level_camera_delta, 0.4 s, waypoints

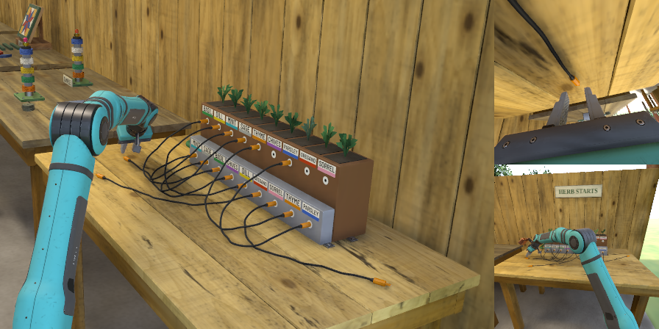R -377 675 2074, -30 76 58, -89 0 -46, 30. Base. Camera 1547, 2 32 95, 100 -5 0

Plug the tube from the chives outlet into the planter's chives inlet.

R493537513500498500500 B500500500
